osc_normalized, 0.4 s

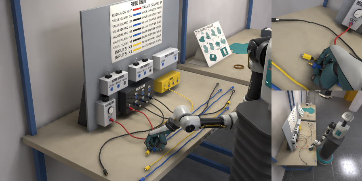R 454 -275 -2, 23 27 -93, 77 -64 0, 0, tips 18 35 106, 19 58 107, 7 43 64, -10 41 58, -21 40 52. Base. Camera 909 1140 963, -23 -89 -40, -97 25 -1

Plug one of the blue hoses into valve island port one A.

[-0.008, -0.048, 0.248, 0.035, -0.003, -0.170, 1.00, -0.011, -0.047, 0.041, -0.016, 0.046, 0.049, 0.000, 0.006, -0.011, 0.001, 0.006, -0.016, -0.002, 0.006, -0.011, 0.000, 0.000, 0.000]
